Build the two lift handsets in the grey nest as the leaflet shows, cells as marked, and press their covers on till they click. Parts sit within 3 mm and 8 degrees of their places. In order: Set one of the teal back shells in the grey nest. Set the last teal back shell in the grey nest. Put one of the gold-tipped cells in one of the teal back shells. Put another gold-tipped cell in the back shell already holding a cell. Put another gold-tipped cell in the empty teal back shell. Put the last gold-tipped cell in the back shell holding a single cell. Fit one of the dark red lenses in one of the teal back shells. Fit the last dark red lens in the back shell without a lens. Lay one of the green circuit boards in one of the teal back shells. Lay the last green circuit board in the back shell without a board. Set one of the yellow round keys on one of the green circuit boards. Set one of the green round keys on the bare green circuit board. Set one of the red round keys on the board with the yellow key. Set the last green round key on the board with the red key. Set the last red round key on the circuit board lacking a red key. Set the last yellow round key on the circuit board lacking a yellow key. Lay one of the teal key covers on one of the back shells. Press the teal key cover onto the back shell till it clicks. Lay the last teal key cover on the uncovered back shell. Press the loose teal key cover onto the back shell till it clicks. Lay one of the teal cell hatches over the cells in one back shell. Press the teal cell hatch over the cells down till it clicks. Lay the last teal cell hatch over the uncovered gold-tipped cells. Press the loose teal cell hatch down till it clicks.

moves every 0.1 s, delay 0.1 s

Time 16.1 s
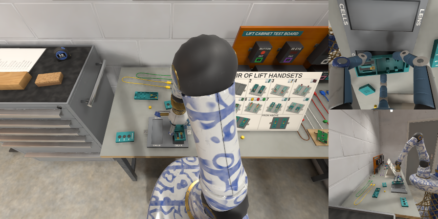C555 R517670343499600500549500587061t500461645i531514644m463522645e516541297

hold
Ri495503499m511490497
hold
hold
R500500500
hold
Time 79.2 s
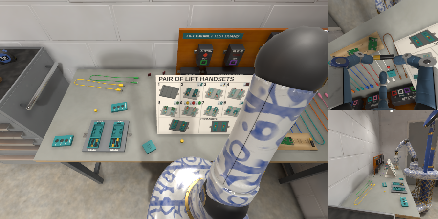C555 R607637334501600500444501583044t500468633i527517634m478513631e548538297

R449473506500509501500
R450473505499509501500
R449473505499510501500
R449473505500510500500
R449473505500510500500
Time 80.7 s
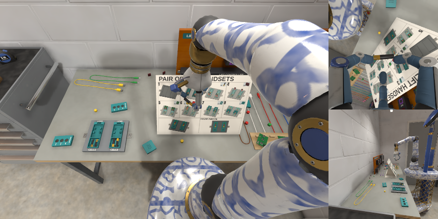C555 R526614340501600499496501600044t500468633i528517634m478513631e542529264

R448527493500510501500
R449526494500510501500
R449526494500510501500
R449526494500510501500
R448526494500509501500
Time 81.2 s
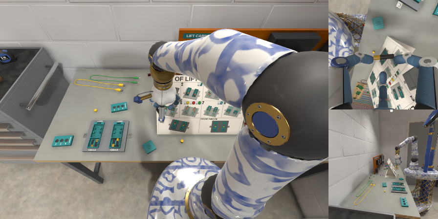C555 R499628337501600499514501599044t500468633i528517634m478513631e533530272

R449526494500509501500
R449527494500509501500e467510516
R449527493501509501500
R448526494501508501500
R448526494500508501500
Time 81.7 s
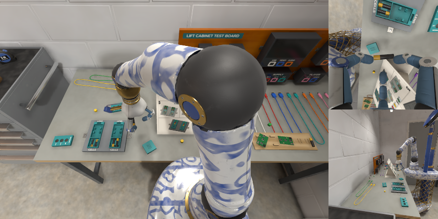C555 R472642334501600499530500595044t500468633i528517634m478513631e517535281

R449526494500508501500
R449527494500507501500
R448527494500507501500
R448527494500507501500
R449527494500506501500
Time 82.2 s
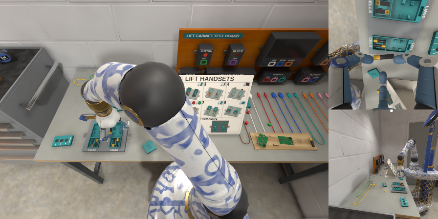C555 R445656331501600499543501590044t500468633i528517634m478513631e497545288

R450527494500505501500
R454526494501505501500
R461523495501504501500
R473519497
R485515499500501501500
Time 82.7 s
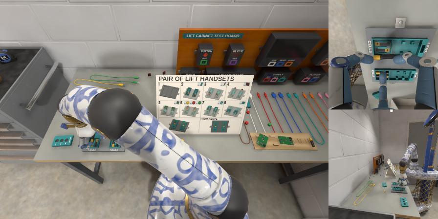C555 R422668328501600499550500587044t500468633i528517634m478513631e479561290

R493510500
hold
R500501500500500501500
hold
hold
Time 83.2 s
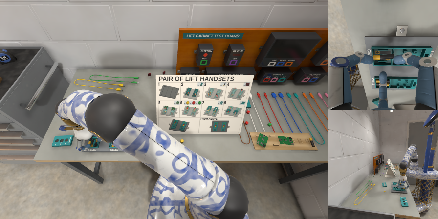C555 R419672328500600499551501586044t500468633i528517634m478513631e476566291

hold
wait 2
R500500499501503500500
R500501498502507500500
R500503497502507500500
R501503498
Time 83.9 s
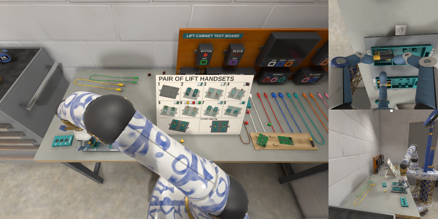C555 R419673328500600501556499583044t500468633i528517634m478513631e476565290

R501503500
R500504500
R500504500
R500503500
R500502500
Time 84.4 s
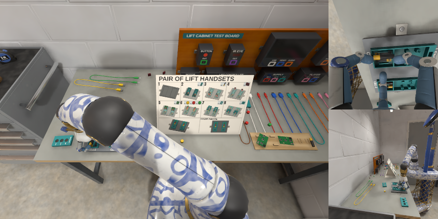C555 R419675328500600501557499582044t500468633i528517634m478513631e475566290

R500503500
R500503500
R500502500
R500502500
hold
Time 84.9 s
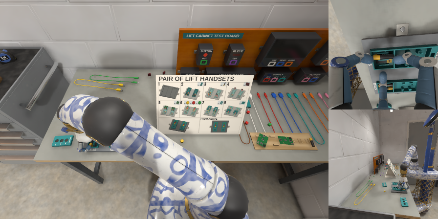C555 R419676328500600501557499582044t500468633i528517633m478513631e475567290

R500500500
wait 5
R501499499
Rt500503499i497495499
Rt500501500i499498500
R500499500t500499501i500500501
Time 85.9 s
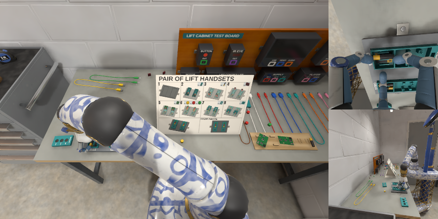C555 R419676327500600501557499582044t500468633i528517633m478513631e475567290

Rt500498502i501501501m499501500
Ri502502503m498501500
Rt500497504i503502504m494503504
Ri503502504m494503505
Ri504502503
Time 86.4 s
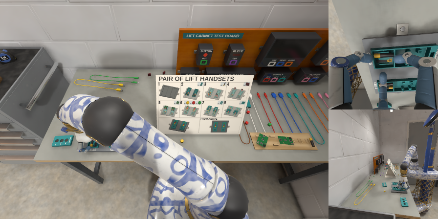C555 R419675327500600501557499582049t500466636i529517636m474514633e475566290

Rt500497501i504502503
Rt500497500
Rt500498499
R500502500t500500497i504502503
R500501500t500501500i505503503
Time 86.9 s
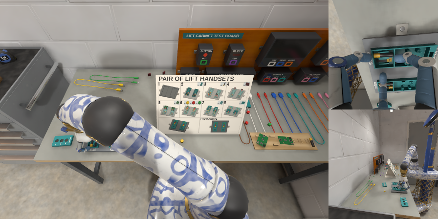C555 R419675328500600501557499582053t500463636i530518637m471516636e475566290

R500500500
R500498500t500500502
R501493500
R505487501i499499499m499501501
R517480502i497498497m498502501
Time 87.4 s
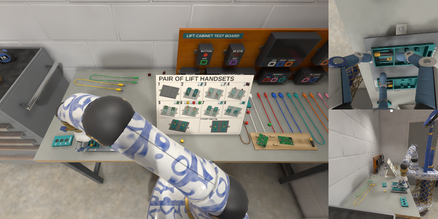C555 R420673327500600501557499582056t500464637i534521640m471516636e476565289

R531476504
R542474506500501500500
R548474506i500499500
R551474506m499500501
R552475507
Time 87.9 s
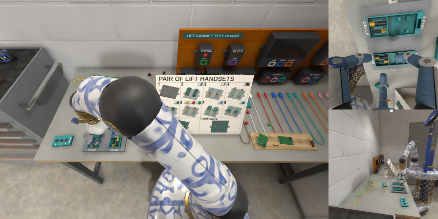C555 R439660330499600501558499581055t500464637i531518637m469518637e488551287

R551475507
R551475507
R552475507
R552475507
R551475507500501499500
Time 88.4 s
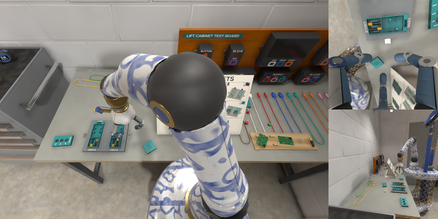C555 R466647333499600501558500581056t500464637i531518637m469518637e508538283

R551475507
R551475507
R552475508
R551475507
R552475507500501498500
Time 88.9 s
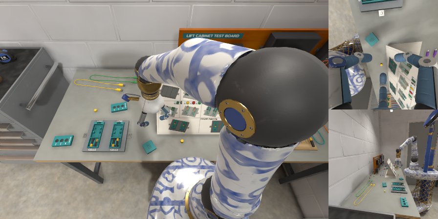C555 R493634336499600501559500581056t500464637i531518637m469518637e527531275

R551475508
R551475508
R551475508
R552475507499501499500
R552475507
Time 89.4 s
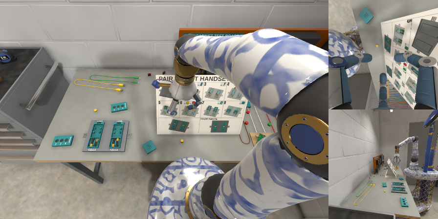C555 R520621339499600501560500580056t500464637i531518637m469518637e540529266

R552475506
R552474504500501499500
R553476501
R554486499e509501495
R555498497
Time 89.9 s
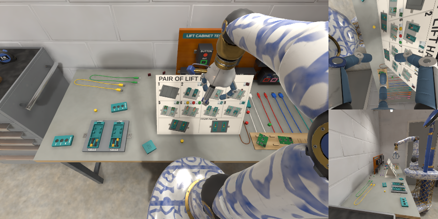C555 R548608340499600501561500579056t500464637i531518637m469518637e545530261

R555510495500501499500
R554517495
R553522495
R552524496499501498500
R552525495
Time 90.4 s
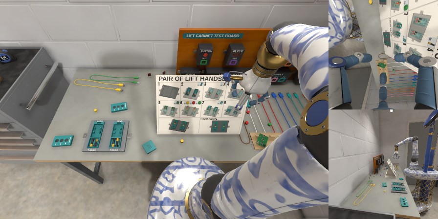C555 R576616337499600501562500579056t500464637i531518637m469518637e545530265

R552525495500501499500
R553525495
R553525495500501499500
R553526495
R553525495
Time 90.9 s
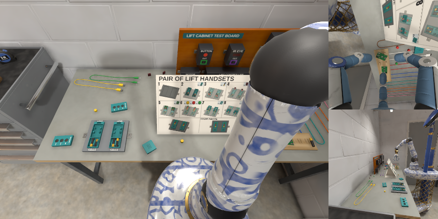C555 R600627335499600500563500578056t500464637i531518637m469518637e542534288

R553525495
R552526495500501499500
R552526494
R552525494
R552525495e541530520
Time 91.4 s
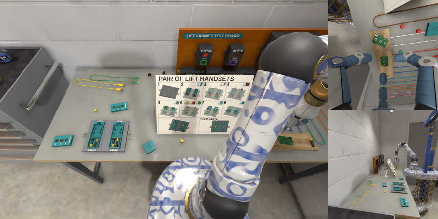C555 R630642331499600499563501577056t500464637i531518637m469518637e558545307

R552526495501501500500e542532517
R552526495
R552526495
R552525495
R552525495501501499500
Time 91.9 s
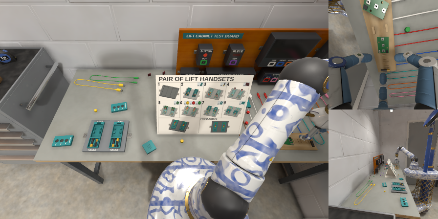C555 R657655328499600499564501577056t500464637i531518637m469518637e581563314

R552526495
R551525495
R544522496
R536519496
R523515498
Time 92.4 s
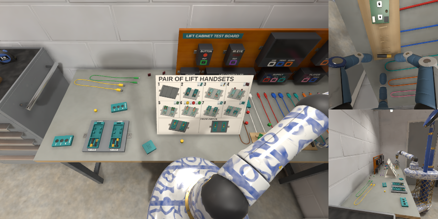C555 R682667325499600499564502577056t500464637i531518637m469518637e604587308

R513512499
hold
R502502501501501499500
hold
hold
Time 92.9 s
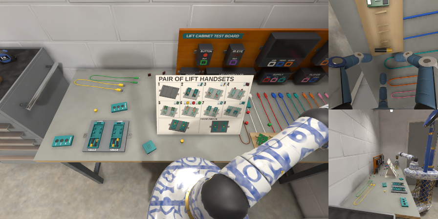C555 R687671325500600500565500576056t500464637i531518637m469518637e610597304

R500500500
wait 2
R499503500
R498506500
R498510500
R499512500
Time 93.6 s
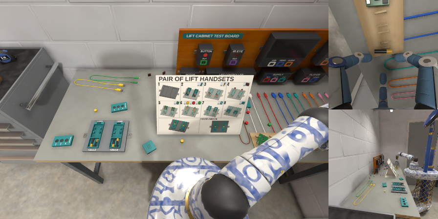C555 R687673325500600500565500576056t500464637i531518637m469518637e610596304

R500511501
R500507501t500502498i498499497m503499497
R499505500t500503499i498499500m502499500
R499504499t500504499i495497499m505497499
R500502500t500501498i500501500m499500500
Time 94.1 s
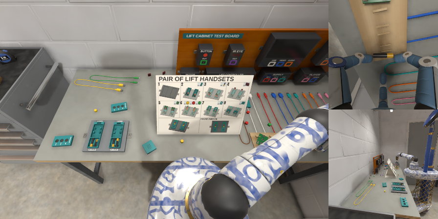C555 R687678325500600500565500576052t500466636i530517636m470517636e610598305

Rt500500501i497499498m502499498
Rt500501501i496497498m504498498
R500500500t500503500i496497497m505498497
Rt500503498
R500499500t500504496i496497496m503498496
